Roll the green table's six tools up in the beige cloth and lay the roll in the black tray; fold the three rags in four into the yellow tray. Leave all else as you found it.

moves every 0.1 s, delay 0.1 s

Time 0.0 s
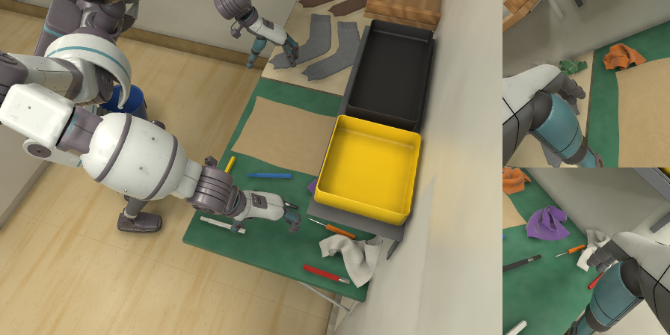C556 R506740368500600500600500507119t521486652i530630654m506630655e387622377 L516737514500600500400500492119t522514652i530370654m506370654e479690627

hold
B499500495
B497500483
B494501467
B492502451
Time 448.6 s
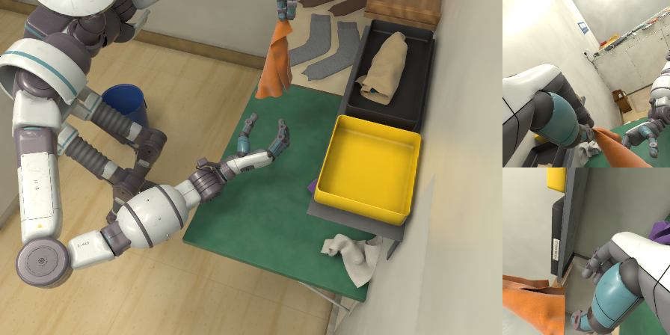C556 R510729444532469590594500466060t521518653i530598655m505598655e373742345 L520658470496593463512537592000t518454654i526437655m506444652e493674603

hold
hold
hold
hold
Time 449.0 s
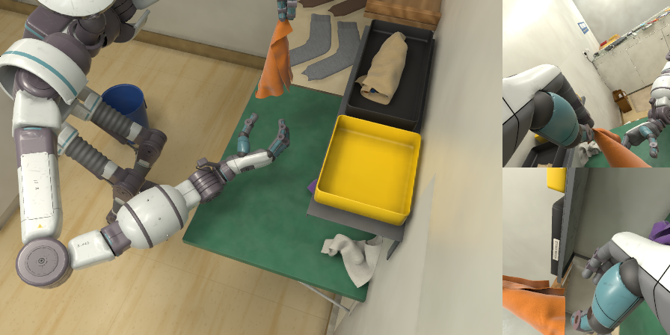C556 R510729444532469590594500466060t521518653i530598655m505598655e373742345 L521658470496593463512537592000t518454654i526437655m506444652e493674603

hold
R499499502502500499500 L500498500
R499498505503500499500t501501500i500499500m500499500 L500496500
R498497508504500499500 L500494500
R498495509505500498500 L500492500
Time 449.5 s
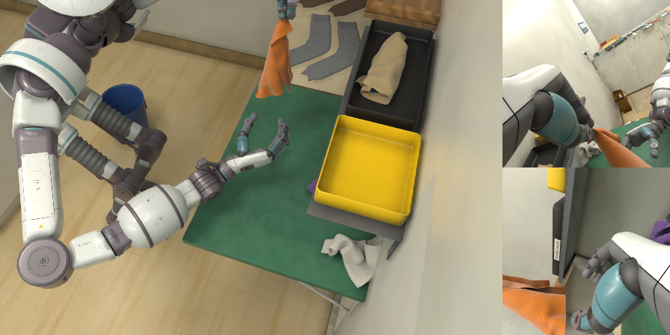C556 R510729445532467589594500466059t521518653i530598655m505598655e374744346 L521657470496593463512537592000t518454654i526437655m506444652e493673603

R497495510505500498500t500501500 L500489500
R497495511506500498500 L500486500
R497494511506500498500i500499500 L500485500e499490495
R497494512506499498500t500501500m500499500 L499484500e499489494
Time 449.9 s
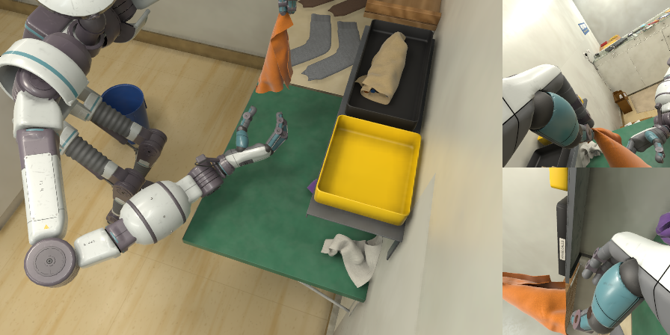C556 R509726449531459586594500466058t521519653i530597655m506597655e377748348 L521652470496593463512538592000t518454654i526437655m506444652e493671601

R497494513507500498500t500503500i500498500m500498500 L500483500e498489495
R497495513507500498500t500501500m500499500 L500482500
R497494513507500497500t500503500i500498500m500499500 L500481500
R497494513507500497500t500499500i499500500 L500481500
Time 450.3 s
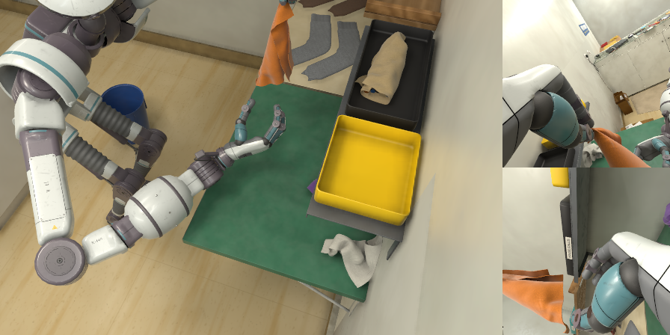C556 R507723455529450582594500466055t522521653i530596655m506596655e380753351 L521645470496593463512537592000t518454654i526437655m506444652e492666598

R497495514507500497500t499500500 L499482500
R497494513507500497500t500499500i499500500e512511509 L500483500
R497493512507500498500t500501500i500499500m500499500 L500484500
R497494512507500498500 L500485500
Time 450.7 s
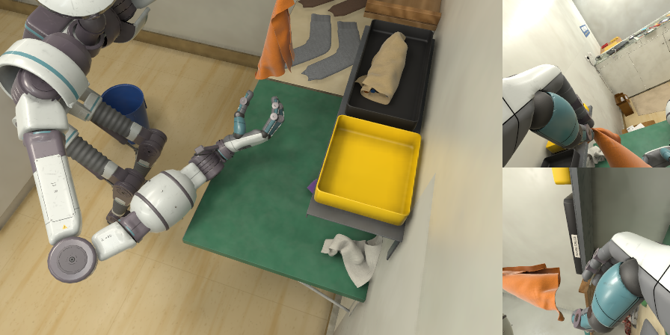C556 R506721460527441576594500466054t521521653i529595655m506595655e385758354 L521638470496593463512537592000t518454654i526437655m506444652e492663595

R497495512506500498500t500504500i501498500m500498500 L499488500e499491494
R497495512506500498500t500501500m500499500 L500490500e498491496
R497495511506500498500i500499500 L500493500
R498495510505500498500t499500500m500499500 L500495500
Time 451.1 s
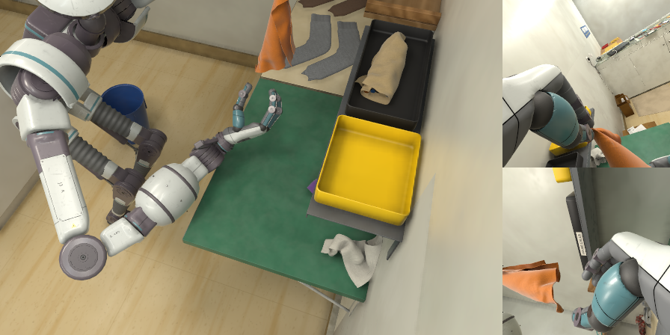C556 R505718465526434571594500466050t522523653i530594655m506594655e389763359 L520633470496593463512537592000t518454654i526437655m506444652e491660594

R499496508504500498500t500501500
R499497506504500499500t500501500
R499499504
hold
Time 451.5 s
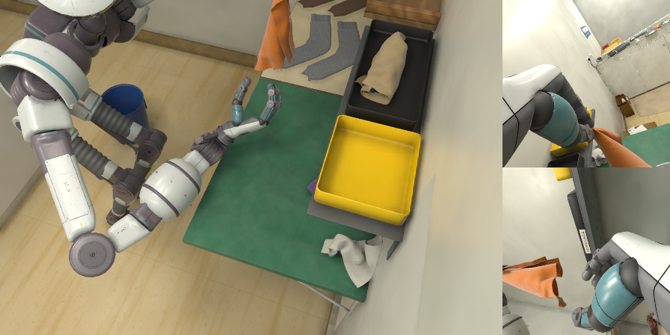C556 R504716467524430567594500466050t521523653i530593655m506593655e391766361 L520632470496593463512537592000t518454654i526437655m506444652e491660593

hold
hold
hold
hold
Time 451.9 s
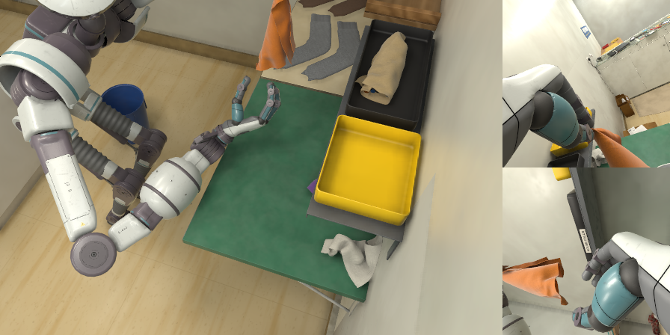C556 R504716468524429567594501466050t521523653i530593655m506593655e391766361 L520632470496593463512537592000t518454654i526437655m506444652e491660593

hold
hold
hold
hold
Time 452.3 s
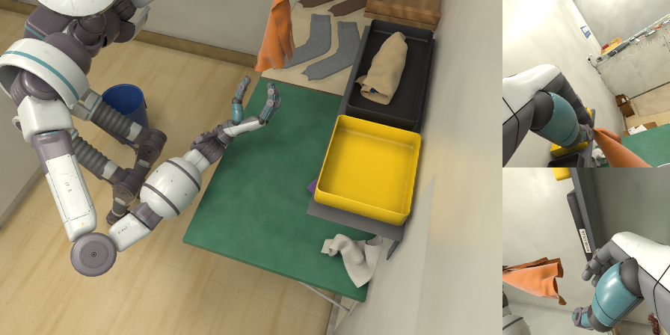C556 R504716468524429567594501466050t521523653i530593655m506593655e391766361 L520632470496593463512537592000t518454654i526437655m506444652e491660593

hold
R500499500
R500497501
R501494503
R501490505
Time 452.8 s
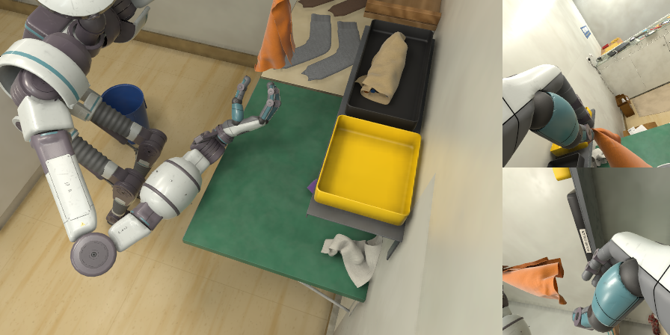C556 R504715468524429567594501466050t521523653i530593655m506593655e392766362 L520632470496593463512537592000t518454654i526437655m506444652e491660593

R502487507
R502486506e509494501
R501485505t500501500i500498500m500499500e509493500
R500485503t500503500e507494499
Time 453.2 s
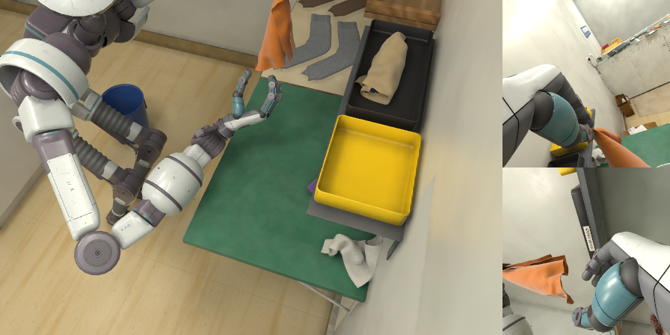C556 R505710470524429567594500466049t521523653i530593655m506593655e395764362 L520632470496593463512537592000t518454654i526437655m506444652e491660593

R500486502t500501500i500499500m500498500e506495499
R501485501t500502500i500499500e506493499
R501485501t500506499i500496499m500497499e506493499
R500486501t500500499i500499500m500499500e505493499
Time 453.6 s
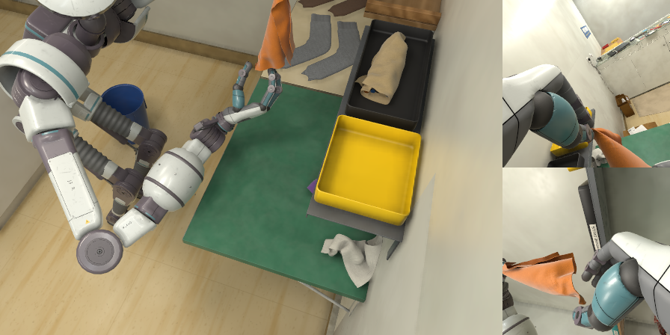C556 R505704471524429567594500466046t521525653i530592655m506591655e398762362 L520632469496593463512537592000t518454654i526437655m506444652e491660593

R500487501t500505500i500497500m500498500
R500489501t500499501i500501501
R500493500t500501500i500499500m500499500
Rt501508499i500494499m500496499
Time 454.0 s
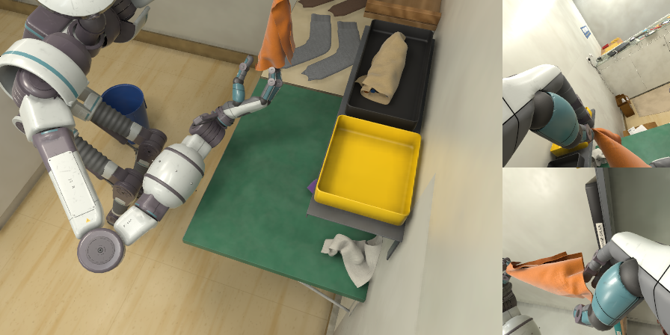C556 R505699472524429567594500466040t521528653i530590655m506589654e399760361 L520632470496593463512537592000t518454654i526437655m506444652e491660593

Rt500499500i500499500m500499500
Rt500498500
Rt499499501i500500501m500498501
Rt500503500i500495500m500496500
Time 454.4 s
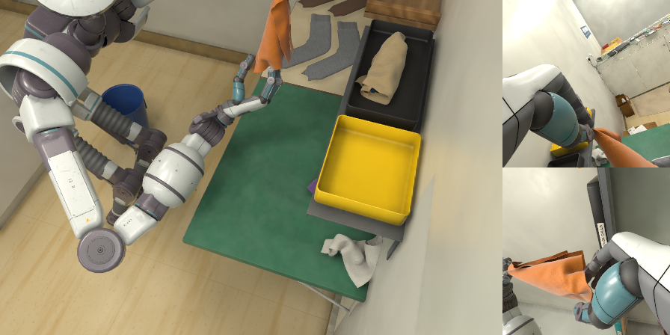C556 R505699471524429567594501466038t522529653i530588655m506587654e399760361 L520632470496593463512537592000t518454654i526437655m506444652e491660593

Rm500495500
Rt500505500i500494500m500495500
Ri500495500m500495500
Rt500504500i500495500m500495500
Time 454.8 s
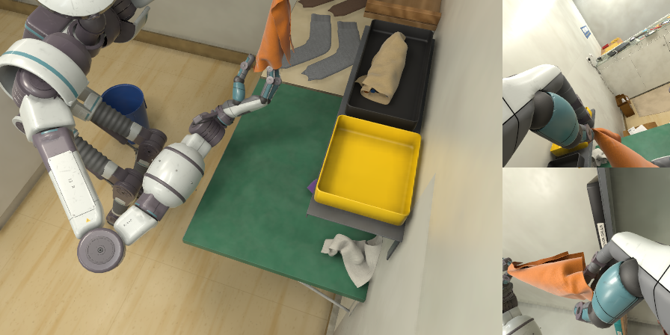C556 R505699471524429567594501466028t522533653i530582655m506582655e399760361 L520632470496593463512537592000t518454654i526437655m506444652e491660593

Rt500504500i500494500m500495500
Rt500504500i500494500m500495500
Rt500504500i500494500m500495500
Rt500504500i500494500m500495500
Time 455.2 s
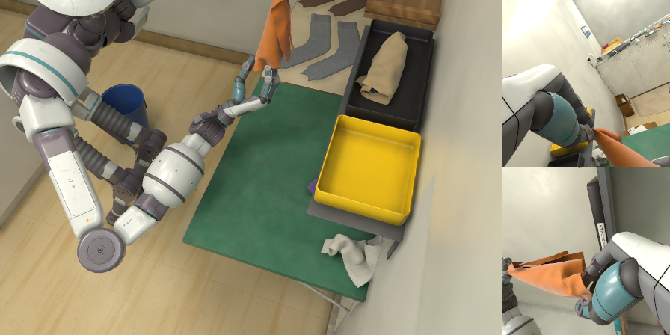C556 R505699471524429567594501466017t522538653i529575655m506576655e399760361 L520632470496593463512537592000t518454654i526437655m506444652e491660593

Rt500504500i500494500m500495500
Rt499504500i500494500m500495500
Rt499504500i500494500m500495500
Rt500505500i500493500m500495500
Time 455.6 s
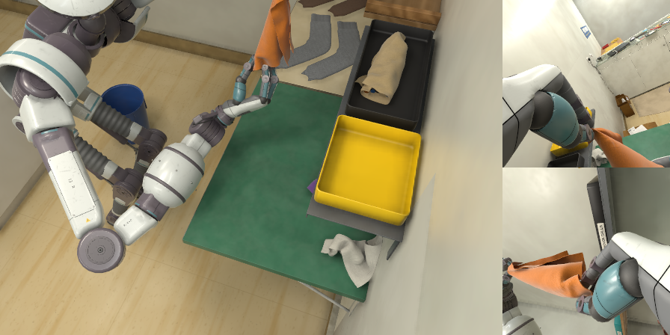C556 R505699471524429567594501466006t522542653i529568655m506570655e399760361 L520632470496593463512537592000t518454654i526437655m506444652e491660593

Rt500505500i500493499m500495500
Rt500505500m500494500
Rt500506500m500494500
Rt500507500
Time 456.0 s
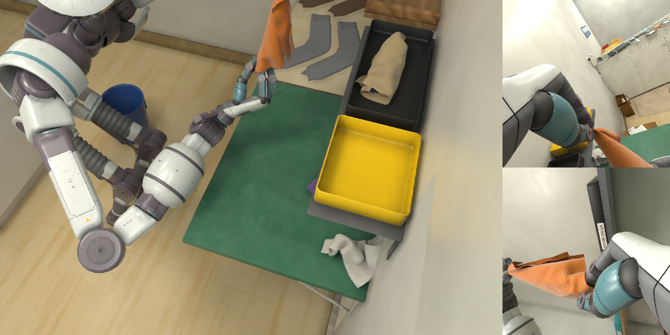C556 R505699471524429567594501466000t521545654i530564655m506563655e399760361 L520632470496593463512537592000t518454654i526437655m506444652e491660593

Rt501508498i500494498m500498499
Rt502519494i499487496m501494497
Rt503528489i499481492m501491495
Rt504530488i499480492m501490495
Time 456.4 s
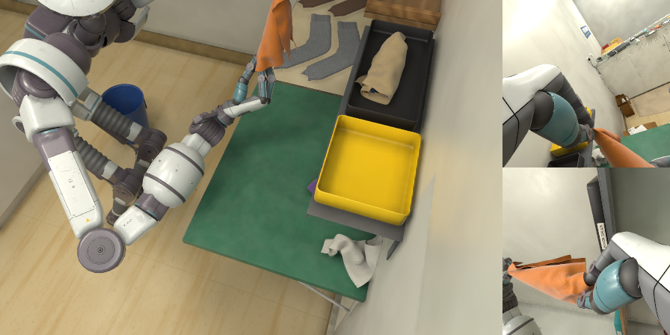C556 R505699471524429567594501466000t521547654i530562655m506562655e399760361 L520632470496593463512537592000t518454654i526437655m506444652e491660593

hold
hold
hold
hold
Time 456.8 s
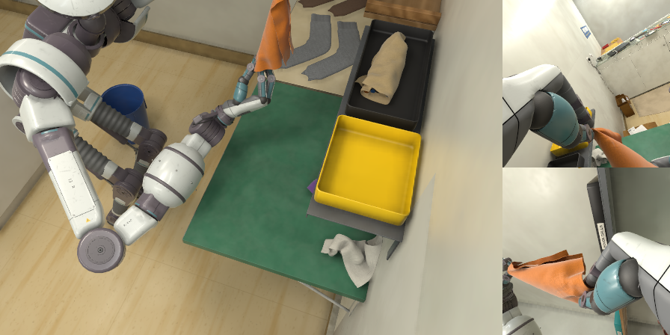C556 R505699471524429567594501466000t518547654i526561654m506561655e399760361 L520632470496593463512537592000t518454654i526437655m506444652e491660593

hold
hold
hold
hold
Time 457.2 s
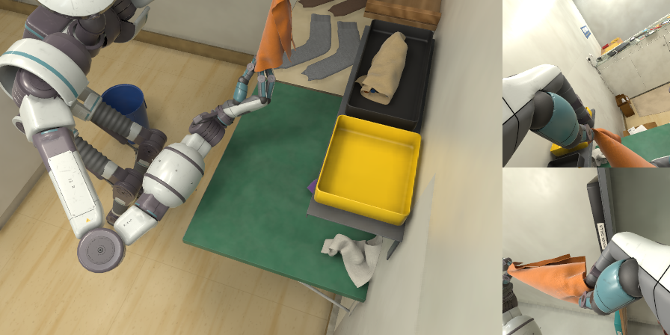C556 R505699471524429567594501466000t518547654i526561654m506561655e399760361 L520632470496593463512537592000t518454654i526437655m506444652e491660593

hold
hold
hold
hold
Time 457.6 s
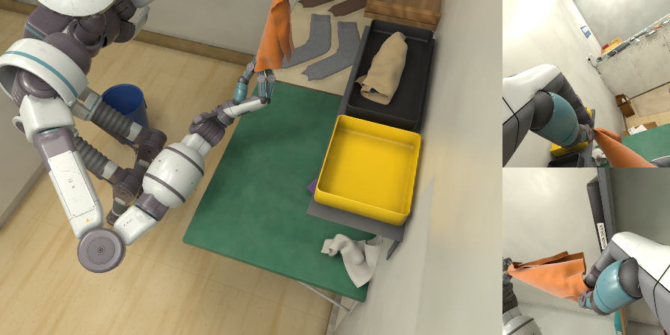C556 R505699471524429567594501466000t518547654i526561654m506561655e399760361 L520632470496593463512537592000t518454654i526437655m506444652e491660593

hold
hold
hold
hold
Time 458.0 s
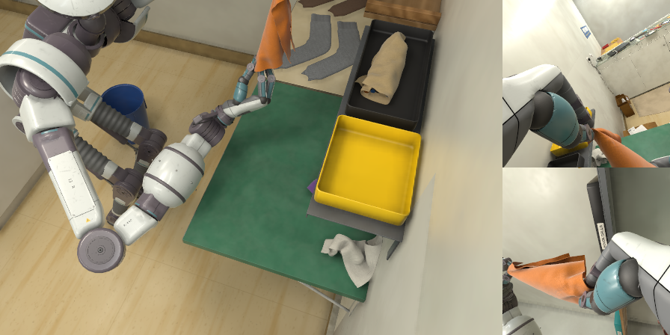C556 R505699471524429567594501466000t518547654i526561654m506561655e399760361 L520632470496593463512537592000t518454654i526437655m506444652e491660593

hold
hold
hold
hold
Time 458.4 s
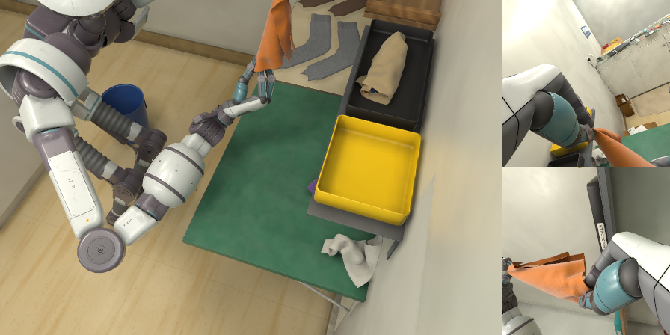C556 R505699471524429567594501466000t518547654i526561654m506561655e399760361 L520632470496593463512537592000t518454654i526437655m506444652e491660593

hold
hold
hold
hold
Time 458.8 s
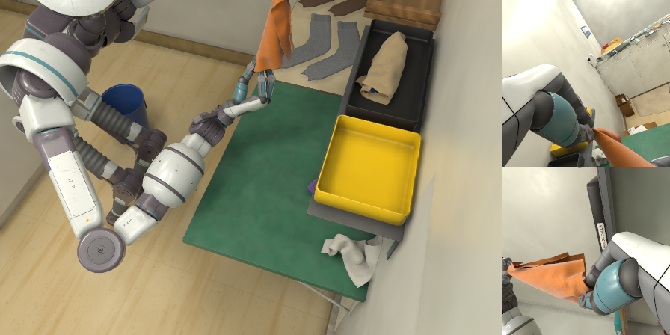C556 R505699471524429567594501466000t518547654i526561654m506561655e399760361 L520632470496593463512537592000t518454654i526437655m506444652e491660593

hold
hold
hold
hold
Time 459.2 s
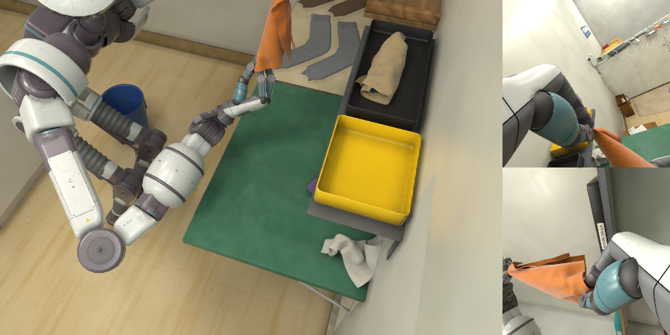C556 R505699471524429567594501466000t518547654i526561654m506561655e399760361 L520632470496593463512537592000t518454654i526437655m506444652e491660593

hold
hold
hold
R500500499499500500500 L501502502501499501500
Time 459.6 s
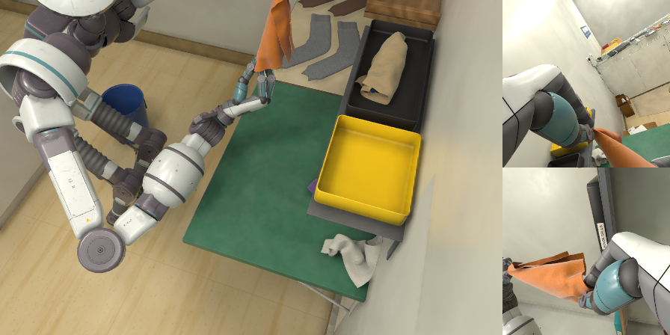C556 R505699471524429567594501466000t518547654i526561654m506561655e399760361 L520632470496593463512537592000t518454654i526437655m506444652e491660593

R500500498497500499500 L501504504501497503500e502506502
R500500496494500499500 L501506507501494504500e503511506
R501501493492501500500 L502509510501492505500
R500501491490501500500 L503511512502491506500
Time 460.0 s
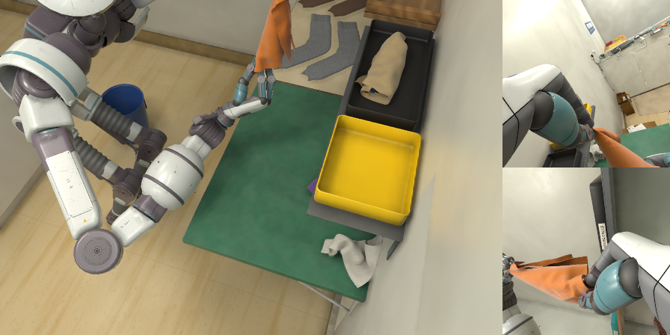C556 R505699470524434571594498466000t518547654i526561654m506561655e397756358 L521634472494593464503536593000t518454654i526437655m506444652e492663596

R500501490488501499500 L503513513502491506500
R500501488485501499500 L503513513501493505500
R501501487484501499500 L503515513501495504500
R501501486483501499500 L504516512t505482493i503509496m500494500
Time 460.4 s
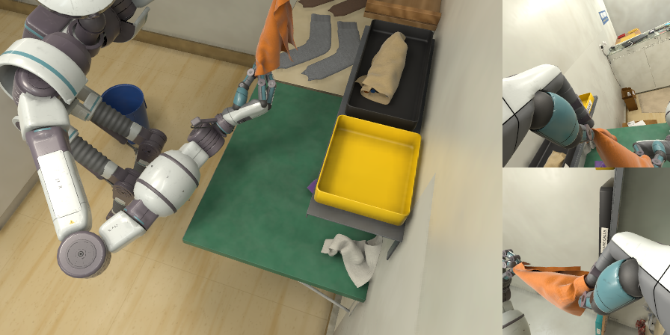C556 R505700466525449582593490466000t518547654i526561654m506561655e390748352 L522640478491593465490534593000t518454654i526437655m506444652e490666603

R501500486482501499500 L504518511500499501500t504507499i504487501m499480503
R501500485481501499500e483470484 L504519510500498501500t504519500i503475501m499467504
R501500486481501499500 L503520509500496502500t503527500i501473500m500474503e495508516
R501499486482501499500 L503521508500494504500i500479499m501484500
